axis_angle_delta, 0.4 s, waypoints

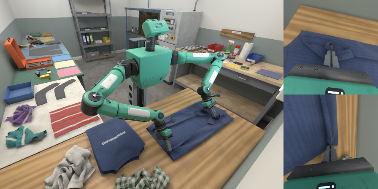R 605 -247 855, 66 -1 -75, 75 0 66, 3. L 599 245 864, 70 1 -71, 0 -100 0, 3. Base. Camera 863 -646 1555, -66 48 -58, 57 82 3

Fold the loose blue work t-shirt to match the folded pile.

right position: -0.3 0.0 -0.1; rotation: 0.11 -0.99 -0.01 0.4; gripper: 0.1
left position: -1.4 -0.1 0.2
